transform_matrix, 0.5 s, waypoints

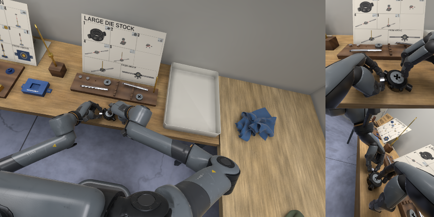R 472 -47 56, 8 8 -99, 50 86 11, 61, tips 17 8 124, 27 85 125, 6 85 125, -13 40 67. L 485 51 21, 20 -56 -81, -94 -34 1, 2, tips 14 -34 123, 25 -60 125, 6 -45 64, -14 -43 56. Base. Camera 112 -178 882, 48 -8 -87, 15 -97 18
right matrix: -0.862 0.502 0.077 0.472 0.507 0.858 0.083 -0.047 -0.024 0.111 -0.994 0.056; gripper: 0.061; thumb: 0.017 0.008 0.124; index: 0.027 0.085 0.125; middle: 0.006 0.085 0.125; ring: -0.013 0.040 0.067
left matrix: 0.279 -0.940 0.197 0.485 -0.756 -0.341 -0.558 0.051 0.592 0.007 -0.806 0.021; gripper: 0.002; thumb: 0.014 -0.034 0.123; index: 0.025 -0.060 0.125; middle: 0.006 -0.045 0.064; ring: -0.014 -0.043 0.056
base: 0.000 0.000 0.000

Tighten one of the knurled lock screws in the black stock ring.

right matrix: -0.859 0.507 0.075 0.472 0.512 0.855 0.084 -0.047 -0.021 0.110 -0.994 0.056
left matrix: 0.281 -0.939 0.197 0.485 -0.756 -0.343 -0.558 0.050 0.592 0.007 -0.806 0.020; gripper: 0.013; thumb: 0.015 -0.026 0.123; index: 0.025 -0.066 0.125; middle: 0.006 -0.045 0.070; ring: -0.014 -0.042 0.061
